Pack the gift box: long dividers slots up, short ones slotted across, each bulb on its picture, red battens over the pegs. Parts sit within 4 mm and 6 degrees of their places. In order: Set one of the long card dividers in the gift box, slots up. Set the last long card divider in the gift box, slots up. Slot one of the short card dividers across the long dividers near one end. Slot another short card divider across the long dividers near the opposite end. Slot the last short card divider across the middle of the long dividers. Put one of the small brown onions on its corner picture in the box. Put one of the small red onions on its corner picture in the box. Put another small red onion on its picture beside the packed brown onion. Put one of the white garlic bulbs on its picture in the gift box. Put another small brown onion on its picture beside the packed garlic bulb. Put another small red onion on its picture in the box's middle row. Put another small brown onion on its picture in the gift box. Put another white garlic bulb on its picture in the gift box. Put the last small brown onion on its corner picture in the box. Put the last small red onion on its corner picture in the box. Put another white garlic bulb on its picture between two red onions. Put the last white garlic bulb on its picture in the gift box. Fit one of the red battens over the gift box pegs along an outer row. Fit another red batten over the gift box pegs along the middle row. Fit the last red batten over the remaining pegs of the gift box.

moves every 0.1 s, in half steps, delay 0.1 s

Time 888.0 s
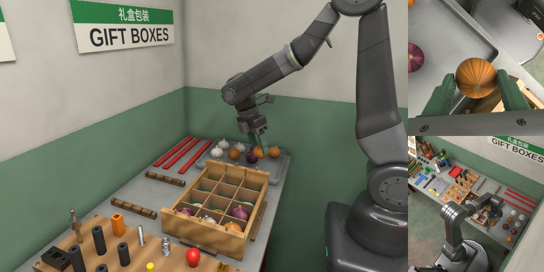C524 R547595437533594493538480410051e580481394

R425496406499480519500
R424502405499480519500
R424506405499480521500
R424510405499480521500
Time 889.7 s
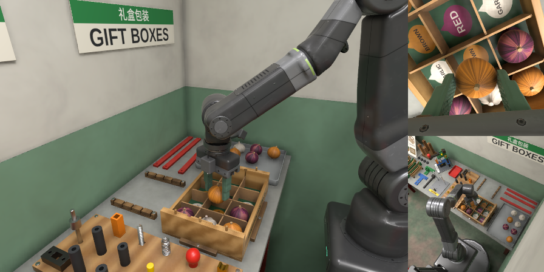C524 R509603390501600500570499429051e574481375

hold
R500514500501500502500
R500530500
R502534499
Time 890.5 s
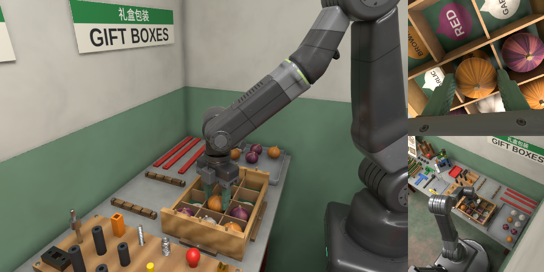C524 R509611390501600499571499430051e568484375

hold
hold
hold
hold
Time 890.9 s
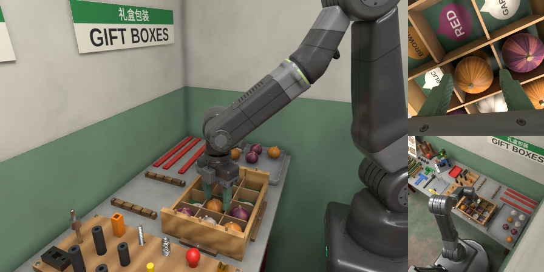C524 R509611390501600499571499430057e568484375

hold
hold
R500498500
hold
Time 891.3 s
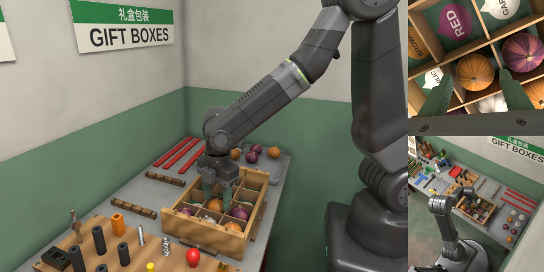C524 R509611390501600499571499430057e568484375

R502498499
hold
hold
hold
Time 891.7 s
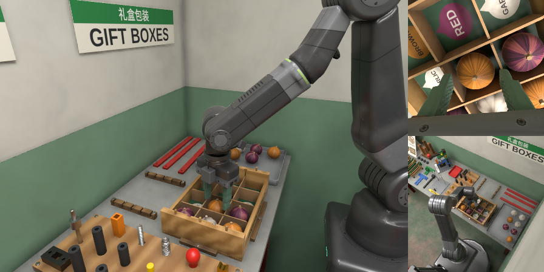C524 R509611390501600499571499430057e569484375

hold
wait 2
R506478509502500501505
R515458523503498503500
R533456553505492509500
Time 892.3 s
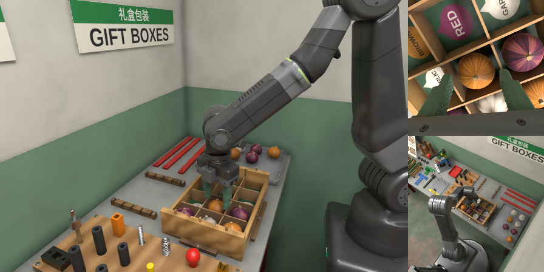C524 R509609391500600500571500430057e570483375

R549464582508488512500
R558472598510484514500
R559482602510484514500
R559490602510484514500
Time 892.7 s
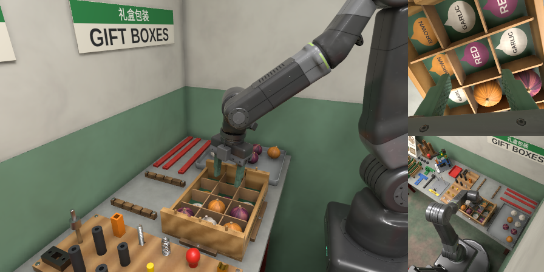C524 R518601407492600504576509436062e584478379

R559494604510484514500
R559498604510484514500
R559502604511486516500
R559506602511486516500
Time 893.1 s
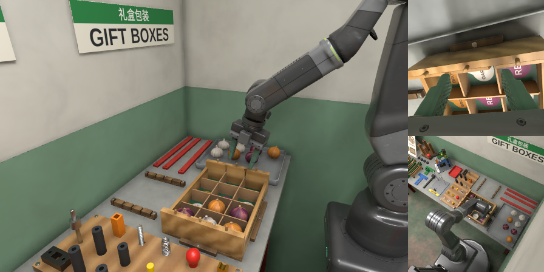C524 R531600429480598509582522447062e594476384

R559508602512484513500
R557516603512484513500
R556524599510486514500
R544530577507490511500
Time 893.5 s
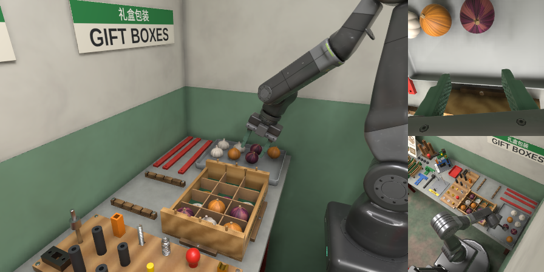C524 R544602451467594513584535459062e596476392

R528532550506492507500
R515520523
R506506507
hold
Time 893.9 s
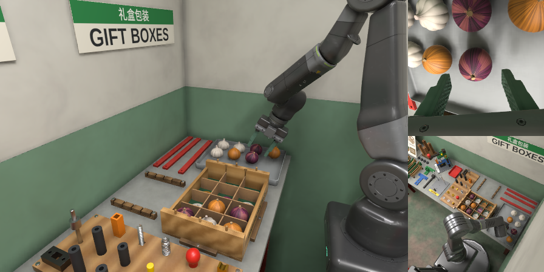C524 R551608464461591514584542466062e594479403

hold
hold
hold
R499500496
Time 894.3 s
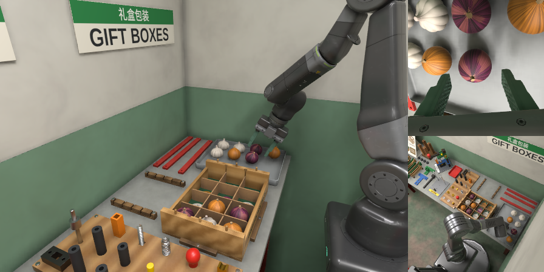C524 R551608464461591515584542466062e594479403

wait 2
R499498498
hold
R498502499
R492516502
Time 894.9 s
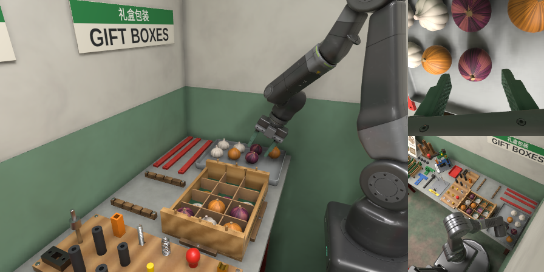C524 R551608464461591515584542466062e594479403

R485530504
R483536505
R485534504
R492520502
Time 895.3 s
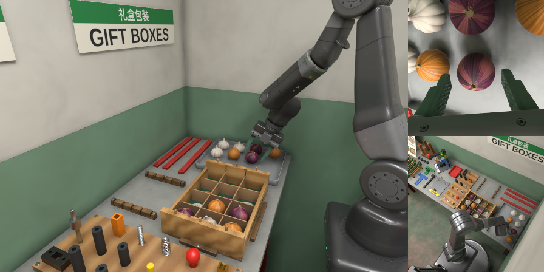C524 R548614465461591515584542466062e589482408

hold
hold
R499498498500500500495
hold
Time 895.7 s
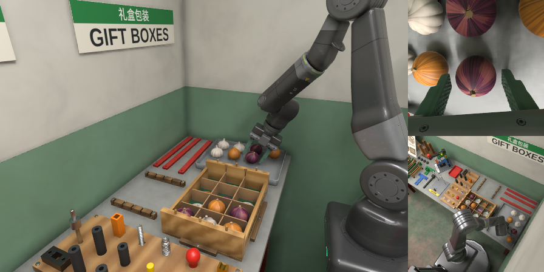C524 R547616465461591515584542466062e587483410

hold
R502498499501500502495
hold
R501498498500500500495
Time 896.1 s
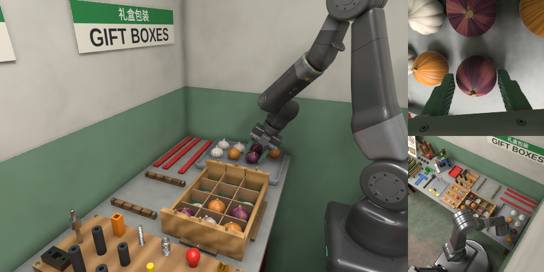C524 R547616465460591515584542466053e587483411

R499500498
R499500498502500499495
hold
hold
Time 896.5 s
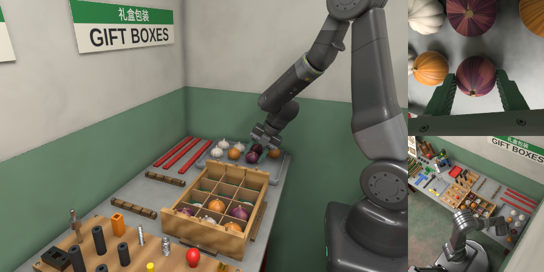C524 R547616465461591515584542466049e587483410

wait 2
R500474500
R499448496
R492436477497500497500
R480438456492500494500
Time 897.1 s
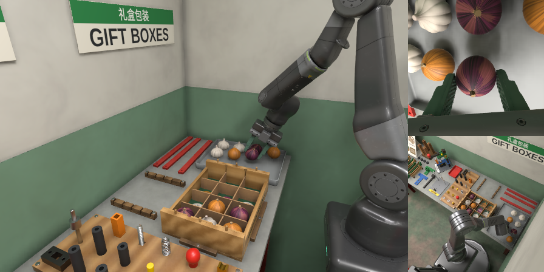C524 R547611465461591515584542466049e590481406

R465444431487500491500
R455452413484500488500
R450460402482500486500
R449466398482500486500
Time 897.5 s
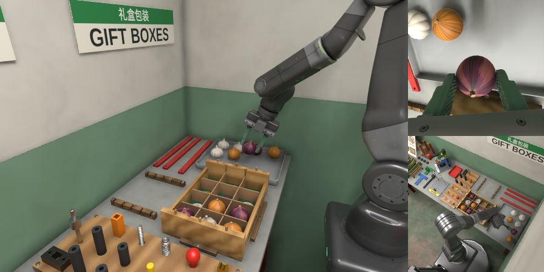C524 R540599451468594507587533462049e595477393

R449474396482500486500
R446482394480500487500
R446492394480500487500
R447502396480500487500
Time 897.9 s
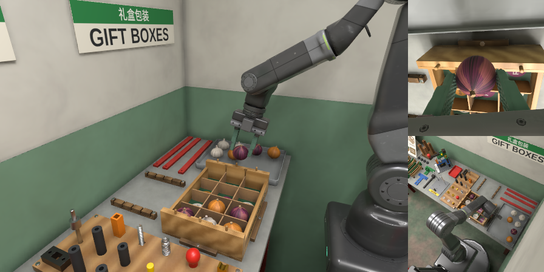C524 R528592429478597494589518459049e595476385

R451518405480498489500
R459534418483500490500
R473546445488500493500
R486548471
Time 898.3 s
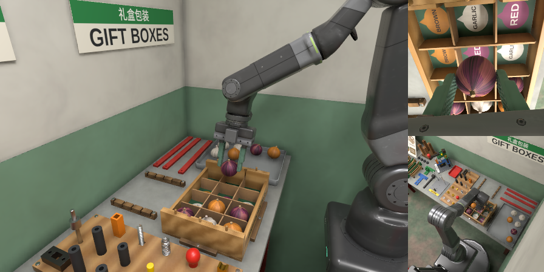C524 R518596408488598482590503458049e586478384

R497530488498500499500
hold
R502500499
hold
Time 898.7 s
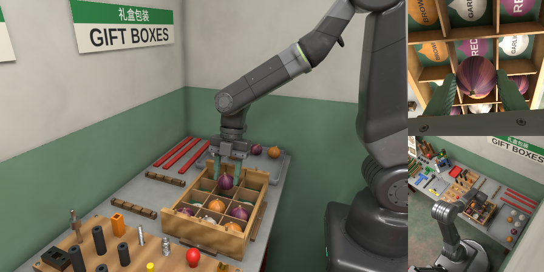C524 R516603404490597479591500458049e579480385

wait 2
R502498501
hold
R502500501
hold
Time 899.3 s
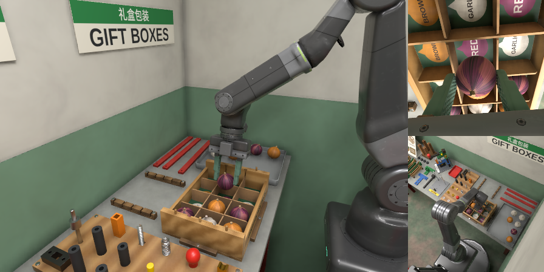C524 R516603404490597479591500458049e579480385

hold
hold
R500512500
R500526500
R500532500
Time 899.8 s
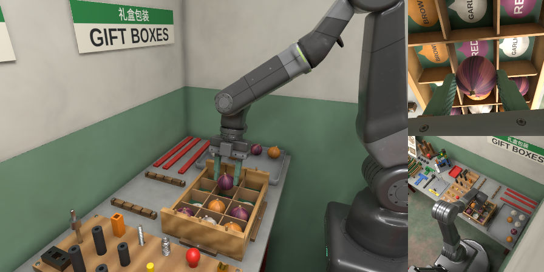C524 R516604404490597479591500458049e578480385

R502530499501500502510
R502518499501500502506
hold
hold
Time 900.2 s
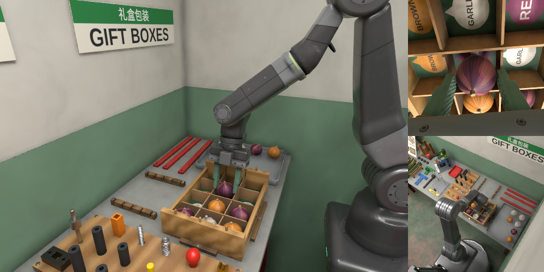C524 R516610405489597479591501458059e574482386

hold
hold
hold
hold
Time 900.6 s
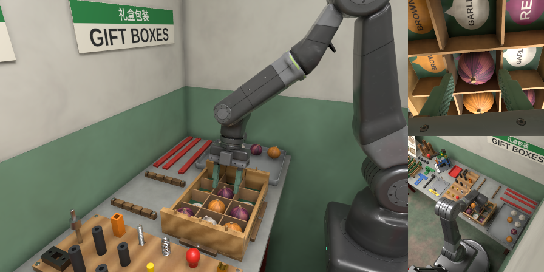C524 R516610404489597479591501458055e574482386

hold
R505474509499500498507
R506452523
R513450556499496498500
R520460588499494496500
